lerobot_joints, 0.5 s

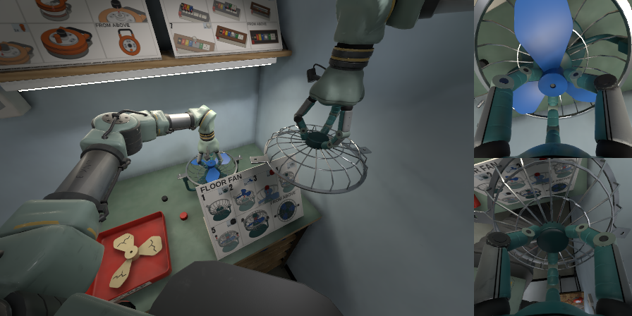R joints 136 21 -116 90 -81 104 -61, 466 -101 1330, 0 -1 -100, -6 -100 1, 41, tips 0 -29 146, 25 14 145, -25 14 145. L joints 93 31 -107 65 -108 91 143, 618 260 1028, 0 0 -100, -74 68 0, 37, tips 0 26 146, 23 -13 145, -24 -14 146. Torso joints 498. Base. Head 13 41. Camera 110 19 1541, 74 17 -66, 22 -98 0
{"right_j1.pos": 136.4, "right_j2.pos": 21.2, "right_j3.pos": -115.6, "right_j4.pos": 90.5, "right_j5.pos": -80.7, "right_j6.pos": 104.3, "right_j7.pos": -61.4, "right_grip.pos": 29, "right_thumb_x.pos": 0.0, "right_thumb_y.pos": -28.6, "right_thumb_z.pos": 145.9, "right_index_x.pos": 24.6, "right_index_y.pos": 13.8, "right_index_z.pos": 145.4, "right_middle_x.pos": -24.7, "right_middle_y.pos": 14.0, "right_middle_z.pos": 145.3, "left_j1.pos": 92.6, "left_j2.pos": 31.1, "left_j3.pos": -107.4, "left_j4.pos": 65.2, "left_j5.pos": -108.2, "left_j6.pos": 90.9, "left_j7.pos": 143.2, "left_grip.pos": 26, "left_thumb_x.pos": 0.0, "left_thumb_y.pos": 26.0, "left_thumb_z.pos": 145.6, "left_index_x.pos": 22.6, "left_index_y.pos": -13.2, "left_index_z.pos": 145.5, "left_middle_x.pos": -23.6, "left_middle_y.pos": -13.5, "left_middle_z.pos": 145.6, "t1.pos": 497.7, "forward.pos": 0.0, "left.pos": 0.0, "turn_left.pos": 0.0, "pan.pos": 12.8, "tilt.pos": 40.7}

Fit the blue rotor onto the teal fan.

{"right_j1.pos": 136.4, "right_j2.pos": 21.2, "right_j3.pos": -115.6, "right_j4.pos": 90.3, "right_j5.pos": -80.7, "right_j6.pos": 104.4, "right_j7.pos": -61.5, "right_grip.pos": 18, "right_thumb_x.pos": -1.0, "right_thumb_y.pos": -0.9, "right_thumb_z.pos": 132.1, "right_index_x.pos": -7.3, "right_index_y.pos": -4.4, "right_index_z.pos": 126.3, "right_middle_x.pos": 8.4, "right_middle_y.pos": -6.9, "right_middle_z.pos": 123.3, "left_j1.pos": 90.6, "left_j2.pos": 30.9, "left_j3.pos": -107.2, "left_j4.pos": 64.5, "left_j5.pos": -108.5, "left_j6.pos": 89.1, "left_j7.pos": 143.7, "left_grip.pos": 15, "left_thumb_x.pos": 0.0, "left_thumb_y.pos": 8.0, "left_thumb_z.pos": 137.6, "left_index_x.pos": 0.4, "left_index_y.pos": 0.6, "left_index_z.pos": 133.5, "left_middle_x.pos": 0.3, "left_middle_y.pos": 0.4, "left_middle_z.pos": 132.7, "t1.pos": 497.7, "forward.pos": -0.1, "left.pos": 0.0, "turn_left.pos": 0.0, "pan.pos": 12.7, "tilt.pos": 40.7}
